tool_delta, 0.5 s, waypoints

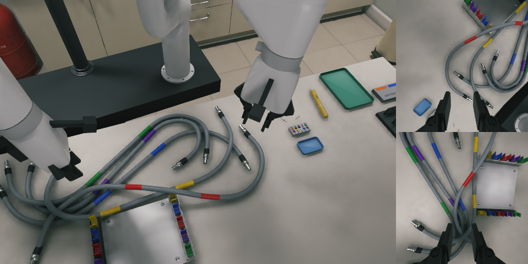R -283 560 307, 22 97 -4, 38 -12 -92, 32. L 137 524 413, -15 97 -16, -90 -7 43, 38. Camera 727, 0 82 58, 100 0 0

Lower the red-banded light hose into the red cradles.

R543504543488512532500 L570505567490512568500
